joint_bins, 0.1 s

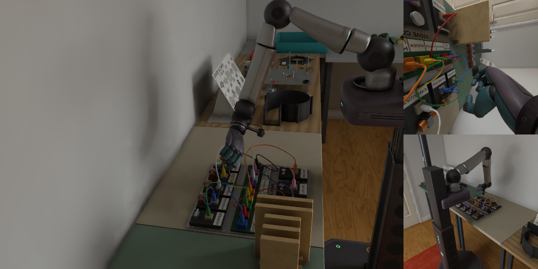R joints 4 68 14 95 -94 -43 -30, 545 227 152, 56 37 -74, -47 88 9, 13, tips 17 27 106, 17 67 108, 6 43 74, -10 40 66, -22 39 60. Torso joints 863. Base. Camera 279 1360 885, 25 -85 -46, -97 -25 -6

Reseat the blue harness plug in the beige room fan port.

125 139 127 114 123 123 129 34 128 128 128 128 128 128 128 128 128 128 128 128 128 128 128 128 128 128 128
